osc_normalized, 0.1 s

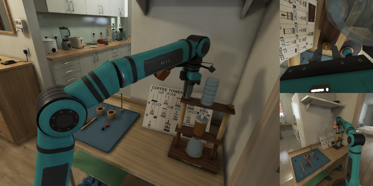R 425 -566 362, 0 0 -100, -99 -12 0, 29. Base. Camera -217 -338 676, 90 -1 -44, 1 -100 4

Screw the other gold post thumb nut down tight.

[0.000, 0.000, 0.000, 0.000, 0.001, -0.325, 0.66, 0.000, 0.000, 0.000]
